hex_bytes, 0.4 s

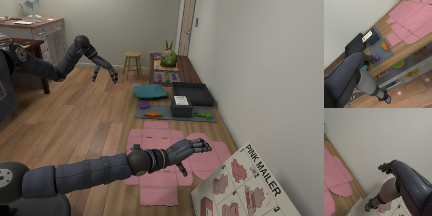R 156 492 516, 72 67 16, 54 -69 48, 96, tips 15 -12 123, 21 106 124, 4 106 125, -13 107 122, -28 104 102. L -283 442 1036, 0 100 0, -100 0 -4, 96, tips 15 12 123, 21 -106 124, 4 -106 125, -13 -107 122, -28 -104 102. Base. Camera 1428, 4 50 87, 100 -8 0

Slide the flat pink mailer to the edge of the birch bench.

89B72384593D9D08E3000800800800800800800800800800800800800800800800800800800800800800000800800800800800800800800800800800800800800800800800800
